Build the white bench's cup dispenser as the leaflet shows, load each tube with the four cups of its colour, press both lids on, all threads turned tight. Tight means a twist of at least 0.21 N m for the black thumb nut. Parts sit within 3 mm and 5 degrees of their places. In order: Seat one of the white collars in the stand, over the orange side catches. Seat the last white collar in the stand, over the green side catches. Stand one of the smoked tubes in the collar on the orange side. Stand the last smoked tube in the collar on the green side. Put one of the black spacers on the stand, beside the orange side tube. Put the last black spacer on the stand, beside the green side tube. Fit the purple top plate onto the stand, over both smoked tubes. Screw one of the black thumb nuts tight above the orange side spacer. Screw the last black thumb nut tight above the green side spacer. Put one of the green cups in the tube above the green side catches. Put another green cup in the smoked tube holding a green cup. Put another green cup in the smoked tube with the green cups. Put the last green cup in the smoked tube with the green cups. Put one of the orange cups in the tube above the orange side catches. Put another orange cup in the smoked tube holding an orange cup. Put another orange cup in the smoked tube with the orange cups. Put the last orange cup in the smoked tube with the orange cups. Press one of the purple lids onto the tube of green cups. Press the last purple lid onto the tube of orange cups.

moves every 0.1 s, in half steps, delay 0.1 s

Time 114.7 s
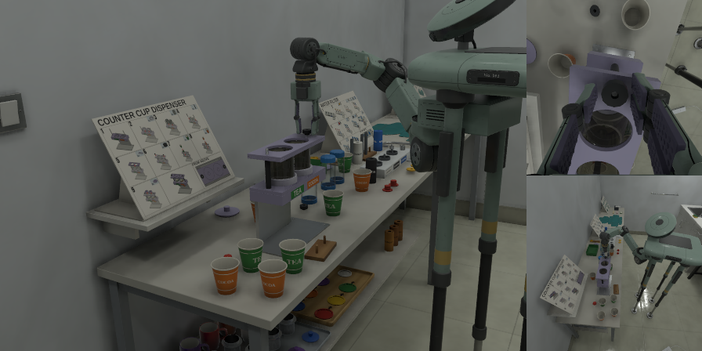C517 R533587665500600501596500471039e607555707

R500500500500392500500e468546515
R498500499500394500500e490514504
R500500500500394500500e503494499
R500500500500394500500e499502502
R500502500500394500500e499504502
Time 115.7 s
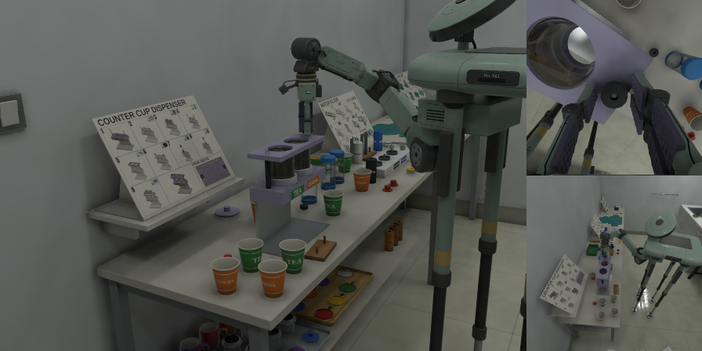C517 R533587665499600500489500599039e602564710

R500500500500392500500e499504502
R500500500500394500500e503496499
R500500500500394500500e500502500
R500500500500392500500e497504501
R500500500500394500500e500498500
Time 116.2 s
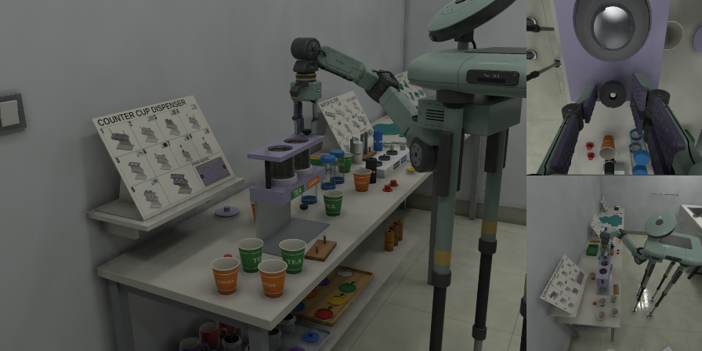C517 R533587665499600499411500545039e602564711

R500500500500392500500e503492497
R500500500500392500500e496504500
R500500500500392500500e496504500
R500500500500392500500e501496498
R500500500500392500500e501496498
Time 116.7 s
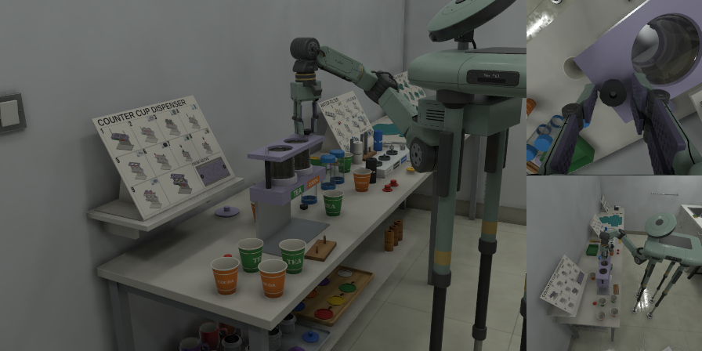C517 R533587665500600499408500460039e601564711

R500500500500394500500e498498499
R500500500500392500500e496500498
R500500500500390500500e491508501
R500500500500398500500
R500500500500434500500
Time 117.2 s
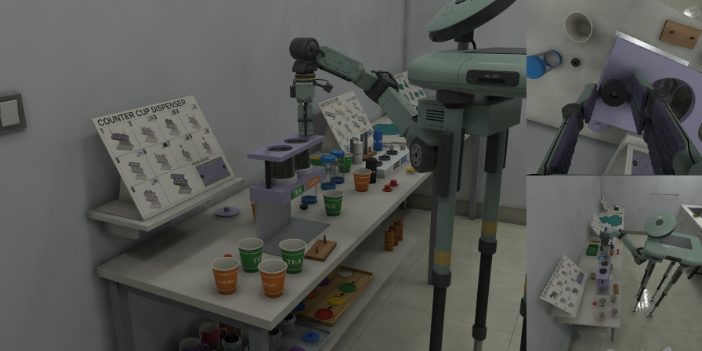C517 R533587665501600499492499400039e600565710

hold
hold
R500500500500500500471
hold
hold
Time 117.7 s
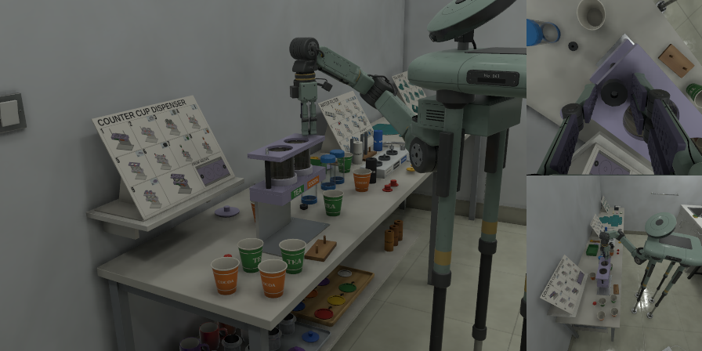C517 R533587665501600500521499402038e598568711

hold
hold
hold
hold
hold
